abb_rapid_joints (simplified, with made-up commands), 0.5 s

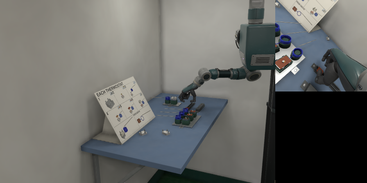R joints -23 38 1 123 19 -59 26, 390 -273 62, 2 1 -100, 100 -5 2, 20, tips 17 23 106, 17 72 108, 6 43 74, -10 40 66, -22 39 59. Torso joints 783. Base. Camera 365 1502 642, 19 -94 -27, -98 -19 -5
MoveAbsJ [-23.0,38.0,0.7,122.8,19.4,-58.7,26.2], v10, fine, tool0;
g_MoveTo 19.7;
Set_thumb [17.0,22.7,105.9];
Set_index [16.9,71.5,108.1];
Set_middle [6.3,43.4,73.8];
Set_ring [-10.0,40.0,66.0];
Set_little [-21.8,39.2,58.8];
Set_torso [783.4];
Set_base [0.0,0.0,0.0];

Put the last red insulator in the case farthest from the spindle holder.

MoveAbsJ [-22.3,31.1,3.6,119.1,10.1,-61.3,33.4], v80, fine, tool0;
g_MoveTo 19.8;
Set_thumb [17.1,22.7,105.9];
Set_index [16.9,71.1,108.1];
Set_middle [6.3,43.7,73.9];
Set_little [-20.7,39.4,59.6];
Set_base [0.0,-0.1,0.0];
